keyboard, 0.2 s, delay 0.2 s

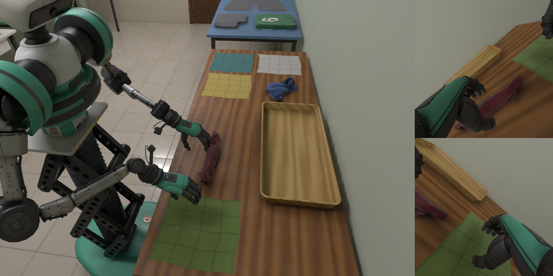R -101 803 605, 22 98 -1, 97 -22 -8, 62, tips 15 8 125, 21 85 125, 4 85 125, -13 86 121, -27 88 109. L -70 802 850, 21 98 -4, -95 21 22, 62, tips 14 -8 124, 21 -85 126, 4 -85 125, -13 -86 122, -27 -88 109. Base. Camera 1680, -2 66 75, 100 3 0

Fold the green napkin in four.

B -10 -40 0.0
